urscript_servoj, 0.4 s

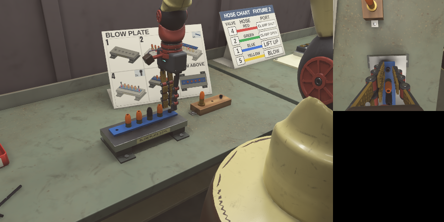R joints 32 19 40 87 0 34 78, 505 -295 961, 0 0 -100, -94 34 0, 19. Torso joints 337. Base. Camera 34 384 1392, 51 -71 -49, -81 -58 0
servoj([0.5574, 0.3366, 0.6912, 1.5181, -0.0011, 0.5879, 1.3561])
rq_move(217)
set_torso([0.337])
set_base([0.000, 0.000, 0.0000])

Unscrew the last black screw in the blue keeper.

servoj([0.5561, 0.3384, 0.6906, 1.5176, 0.0070, 0.5867, 2.3044])
